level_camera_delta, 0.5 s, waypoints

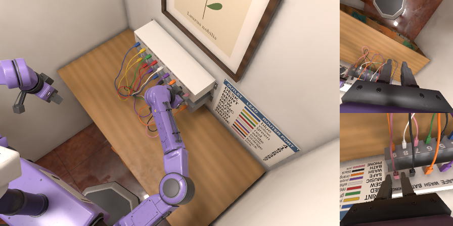R 66 964 505, 50 77 41, -63 0 77, 26. L -406 798 411, 9 99 14, -84 0 54, 27. Base. Camera 1220, 1 91 40, 100 -1 0

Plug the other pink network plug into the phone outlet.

R440448451499500502506 L500500500 B500500500
